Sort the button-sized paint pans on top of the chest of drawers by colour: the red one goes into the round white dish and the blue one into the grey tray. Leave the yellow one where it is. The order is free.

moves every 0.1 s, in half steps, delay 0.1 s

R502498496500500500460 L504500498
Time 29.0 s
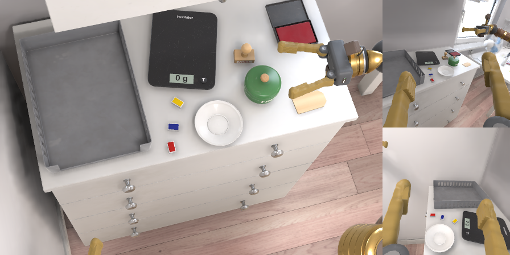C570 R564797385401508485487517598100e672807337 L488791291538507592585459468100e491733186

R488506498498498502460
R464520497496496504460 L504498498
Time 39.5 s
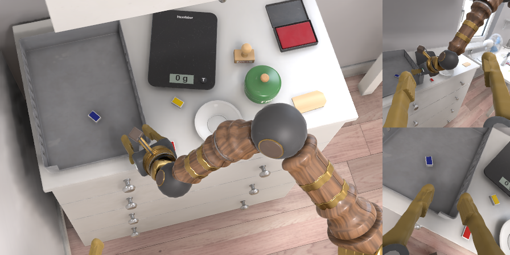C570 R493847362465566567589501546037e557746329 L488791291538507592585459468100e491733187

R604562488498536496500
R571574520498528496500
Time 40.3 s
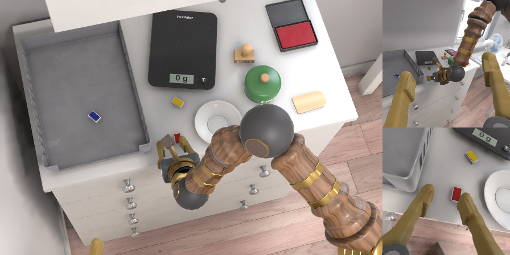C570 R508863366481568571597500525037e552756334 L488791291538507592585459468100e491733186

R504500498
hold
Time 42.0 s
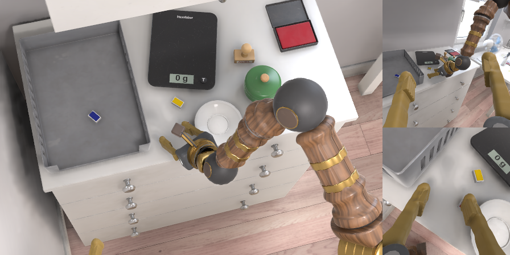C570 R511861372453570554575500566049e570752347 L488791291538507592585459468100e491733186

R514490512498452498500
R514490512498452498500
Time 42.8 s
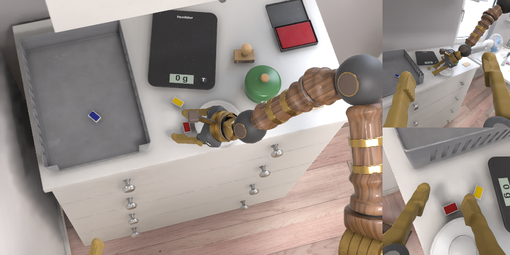C570 R514858376434573520529500596049e599756360 L488791291538507592585459468100e491733186

R522498511500452498500
R520504511500454498500
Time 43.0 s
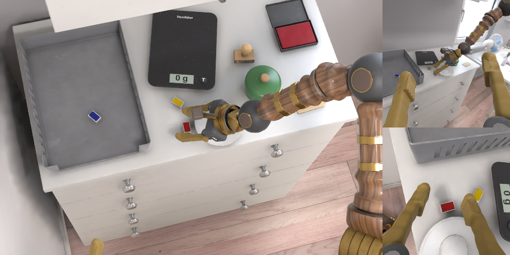C570 R516858377432573511515500599049e606760363 L488791291538507592585459468100e491733186

R518512511500454496500
R512522508500464496500
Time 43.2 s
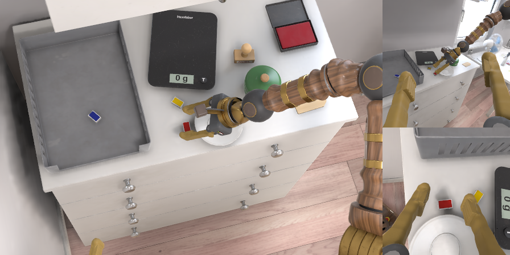C570 R517859378432573502502500600049e611764365 L488791291538507592585459468100e491733186

R508528506500472498500
R506520502
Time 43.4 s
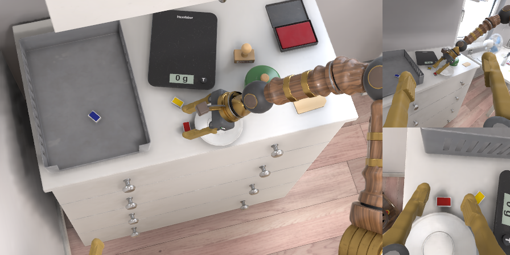C570 R517862378433574495493500600049e613769366 L488791291538507592585459468100e491733186

hold
hold
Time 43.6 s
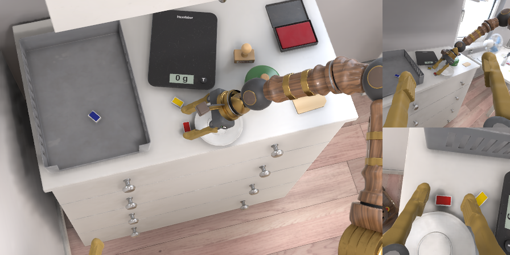C570 R517863379433574493490500599049e614772367 L488791291538507592585459468100e491733186

R504496498
hold
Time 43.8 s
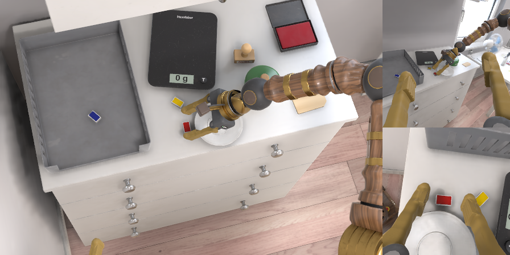C570 R517863379433574493490500599049e614772367 L488791291538507592585459468100e491733186

hold
R498508496
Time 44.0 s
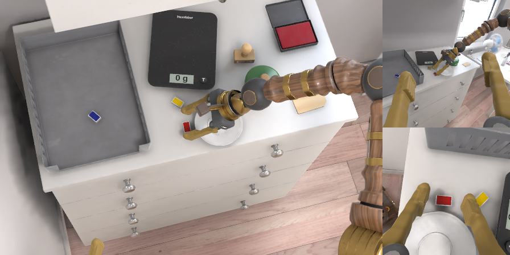C570 R517863379433574493490500599049e614772367 L488791291538507592585459468100e491733186

R494518494502500498500
R492526494
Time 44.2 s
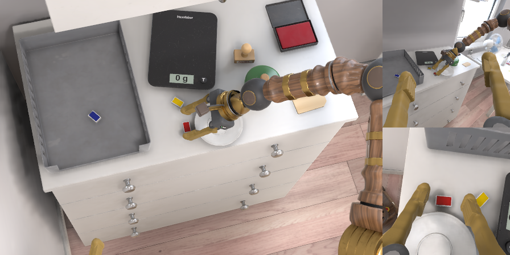C570 R517865378433574493490500600049e612773368 L488791291538507592585459468100e491733186

R494524496
R500516498
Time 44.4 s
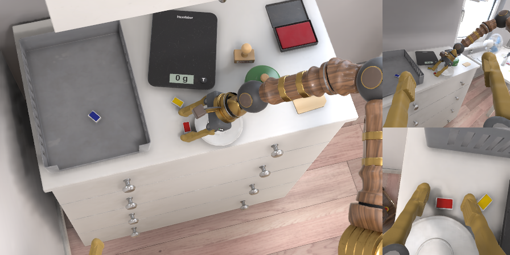C570 R515867378434575493490500599049e610774368 L488791291538507592585459468100e491733186

hold
hold
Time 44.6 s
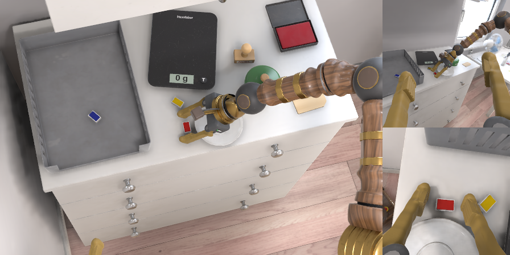C570 R515868378434575493490500599049e610775368 L488791291538507592585459468100e491733186

hold
R504496498500500500473
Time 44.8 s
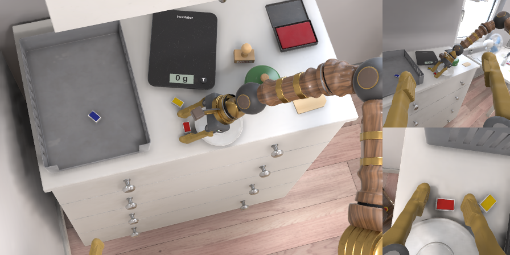C570 R515868378434575493490500599049e610775368 L488791291538507592585459468100e491733186

hold
hold
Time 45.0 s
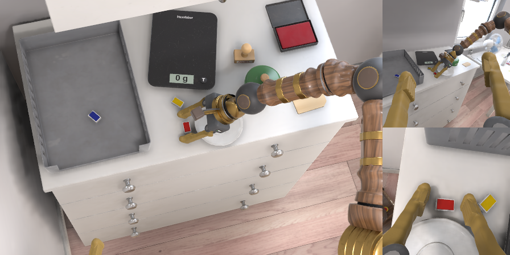C570 R515868378434575493490500599034e610775368 L488791291538507592585459468100e491733186

hold
hold
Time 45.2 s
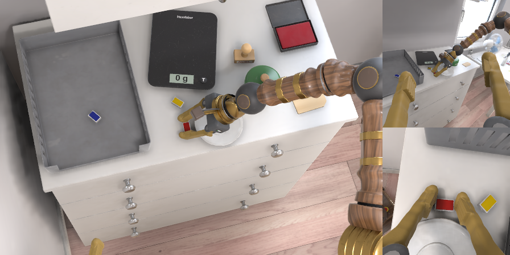C570 R515868378434575493490500599027e610775368 L488791291538507592585459468100e491733186

hold
R506496500502500500494
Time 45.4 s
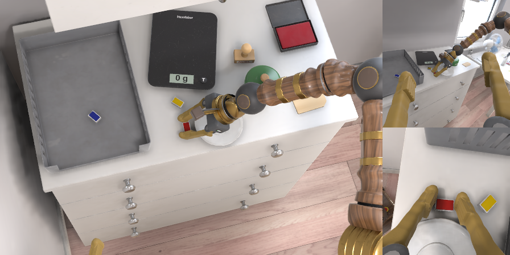C570 R515868378434575493490500599027e610775368 L488791291538507592585459468100e491733186

hold
hold
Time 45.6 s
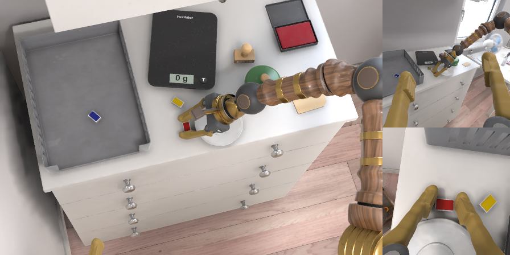C570 R515868378434575493490500599027e610775368 L488791291538507592585459468100e491733186

hold
hold
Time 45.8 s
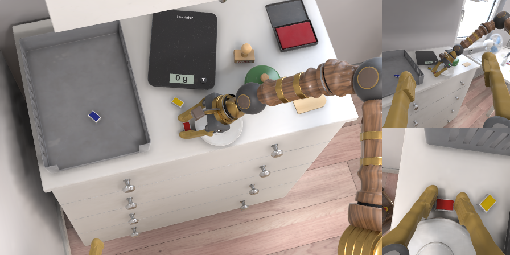C570 R515868378434575494490500599027e610775368 L488791291538507592585459468100e491733186

hold
hold
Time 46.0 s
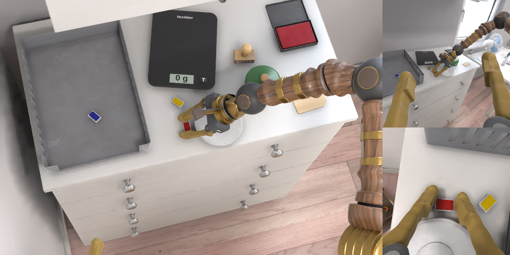C570 R515868378434575494490500599027e610775368 L488791291538507592585459468100e491733186

hold
R504494498
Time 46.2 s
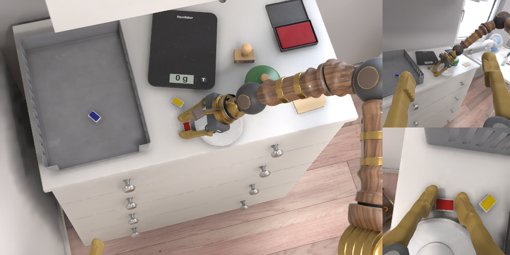C570 R515868378434575494490500599027e610775368 L488791291538507592585459468100e491733186

hold
hold
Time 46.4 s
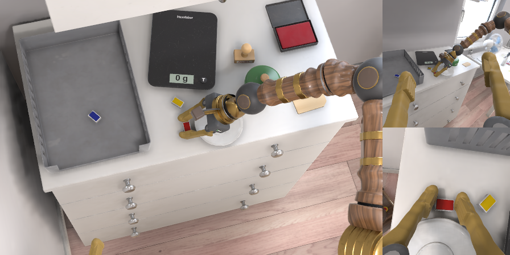C570 R515868378434575494490500599027e610775368 L488791291538507592585459468100e491733186

hold
R508472500500506500500
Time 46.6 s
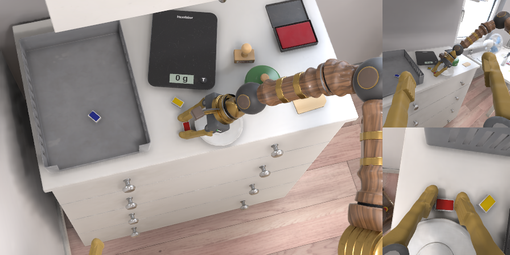C570 R515868378434575494490500599027e610775368 L488791291538507592585459468100e491733186

R512448502500512500500
R524426501500524500500
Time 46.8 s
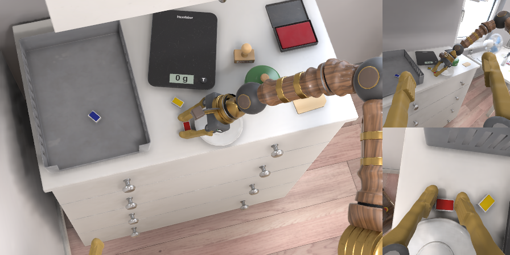C570 R515865378433574495492500600027e611772367 L488791291538507592585459468100e491733186

R538424503500534498500
R556444508500542498500
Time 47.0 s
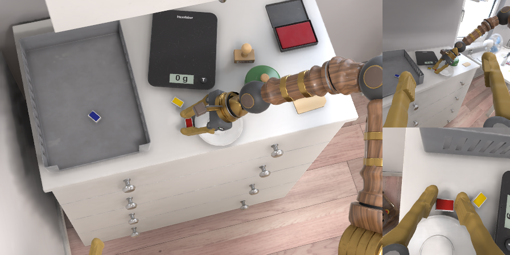C570 R518859378433574500501500600027e612765365 L488791291538507592585459468100e491733187

R570470512500544498500
R579504513500544498500e479466485
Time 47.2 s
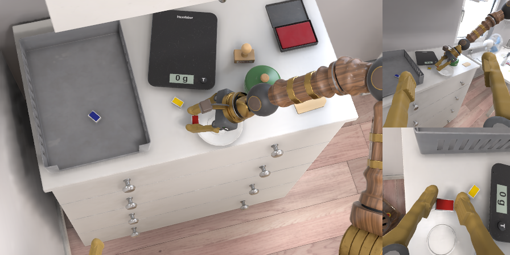C570 R522856379434575508513500599027e613758362 L488791291538507592585459468100e491733187

R578526511500542498500
R568544510500538498500
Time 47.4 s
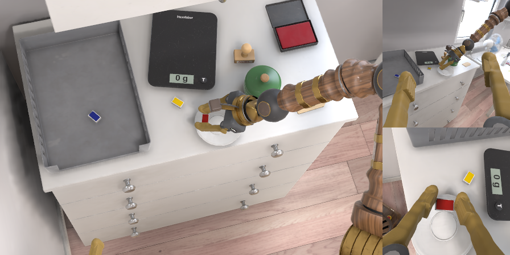C570 R529857380436575516525501597027e614756360 L488791291538507592585459468100e491733187

R554548508502530498500
R536546507502520500500
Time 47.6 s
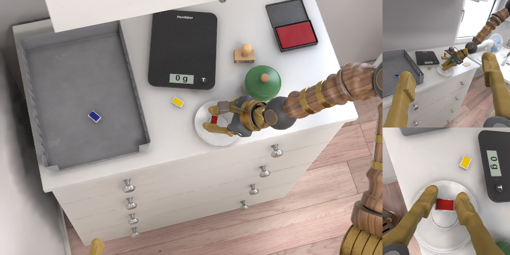C570 R533861381438575522534500594027e613757361 L488791291538507592585459468100e491733187

R522536505
R512522504500504500500
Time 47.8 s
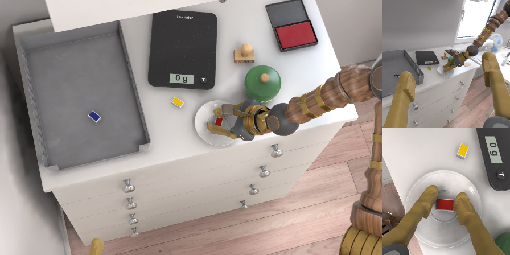C570 R535865382439575525538500592027e612759362 L488791291538507592585459468100e491733187

hold
hold
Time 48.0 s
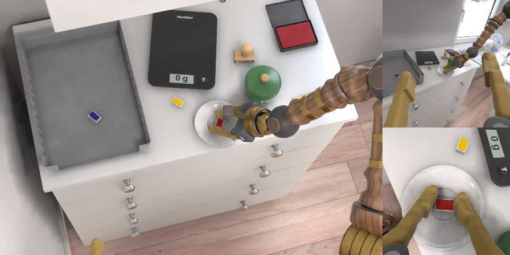C570 R535867382439575525539500592027e612760363 L488791291538507592585459468100e491733187

hold
R504496498500500500510
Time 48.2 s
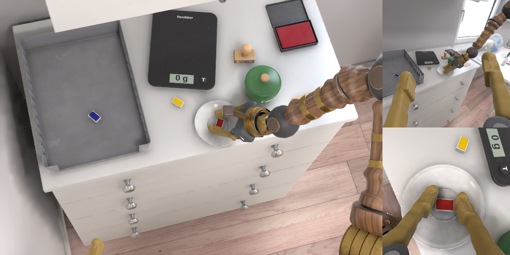C570 R535867382439575525539500592027e612760363 L488791291538507592585459468100e491733187

R504496498500500500508
hold
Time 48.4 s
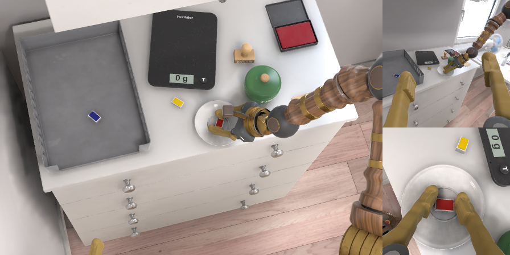C570 R535867382439575525539500592035e612760363 L488791291538507592585459468100e491733187

hold
R506494500
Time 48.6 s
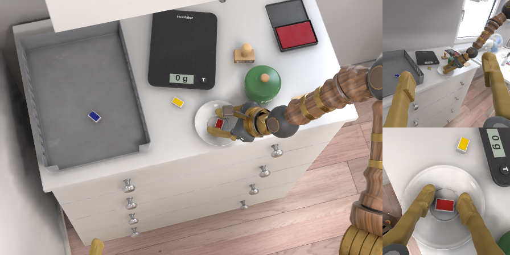C570 R535867382439575525539501592035e612760363 L488791291538507592585459468100e491733187

R506478500
R506456500
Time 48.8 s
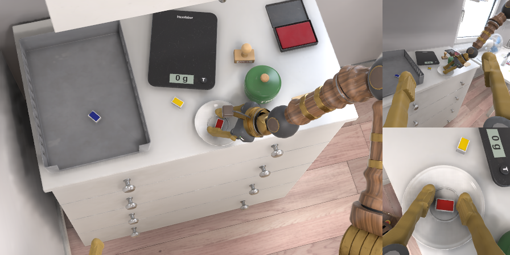C570 R535866382439575525539501592035e613760363 L488791291538507592585459468100e491733187

R506428500
R506406500502500500529
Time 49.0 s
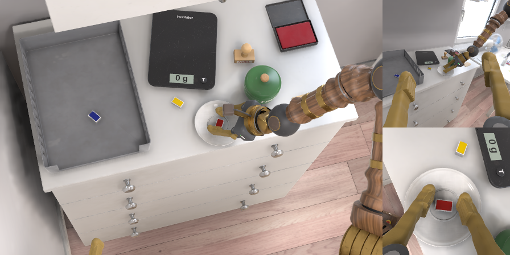C570 R535861382439575525539501592035e614756360 L488791291538507592585459468100e491733187

R504392500
R504390500
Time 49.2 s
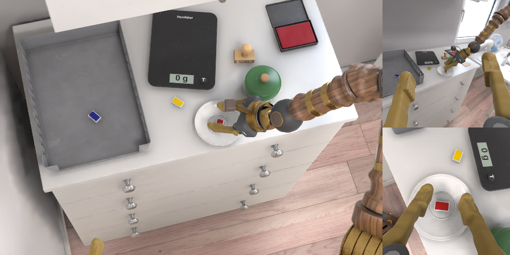C570 R535853382439575525538500592057e616749356 L488791291538507592585459468100e491733187

R504400500
R506418500
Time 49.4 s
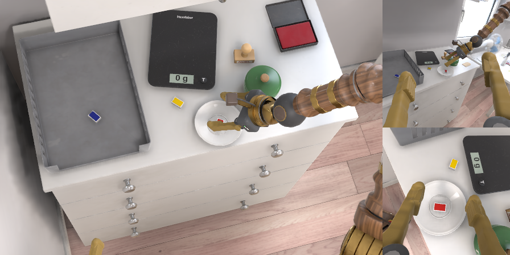C570 R535844382439575525538500592064e617743351 L488791291538507592585459468100e491733187

R506446500
hold
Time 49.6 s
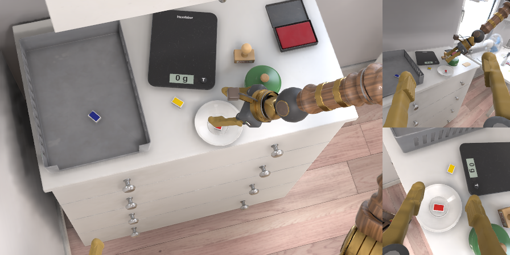C570 R535839382439575526538500592064e619739347 L488791291538507592585459468100e491733187

hold
hold
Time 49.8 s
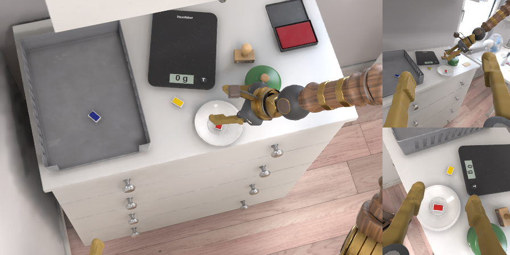C570 R535838382439575525538500592064e619738347 L488791291538507592585459468100e491733187

hold
hold
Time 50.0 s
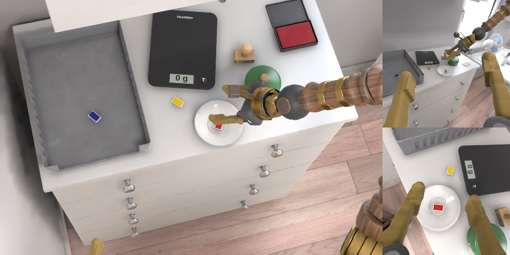C570 R535838382439575525538500592064e619738347 L488791291538507592585459468100e491733187

hold
hold
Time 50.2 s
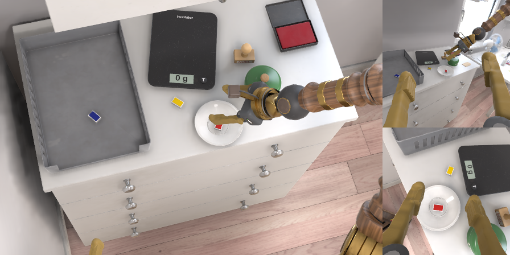C570 R535838382439575525538500592064e619739347 L488791291538507592585459468100e491733187

hold
hold
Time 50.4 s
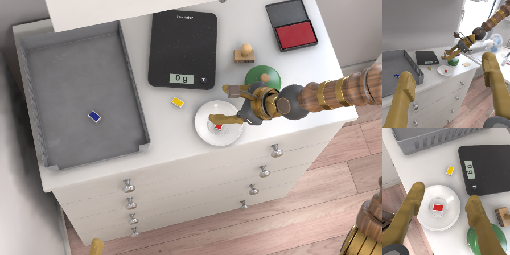C570 R535838382439575525538500592064e619739347 L488791291538507592585459468100e491733187

hold
hold
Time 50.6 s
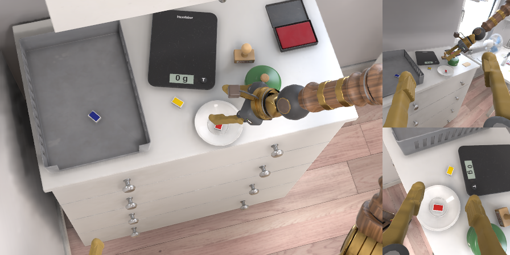C570 R535838382439575525538500592064e619739347 L488791291538507592585459468100e491733187

hold
hold
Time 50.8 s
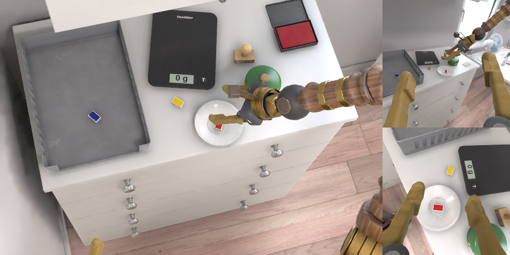C570 R535838382439575525538500592064e619739347 L488791291538507592585459468100e491733187

hold
hold
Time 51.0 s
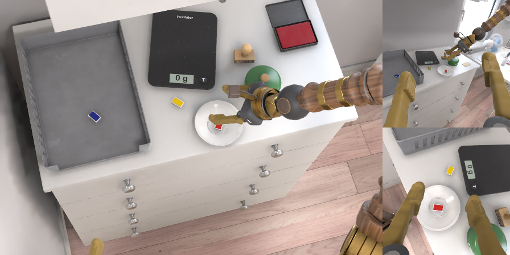C570 R535838382439575525538500592064e619739347 L488791291538507592585459468100e491733187

hold
hold
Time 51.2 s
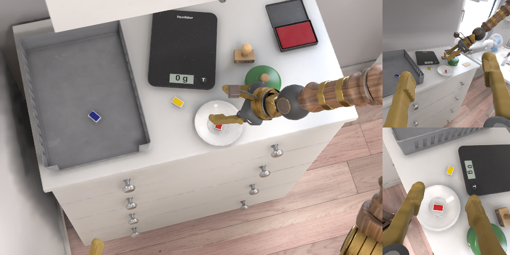C570 R535838382439575525538500592064e619739347 L488791291538507592585459468100e491733187

done
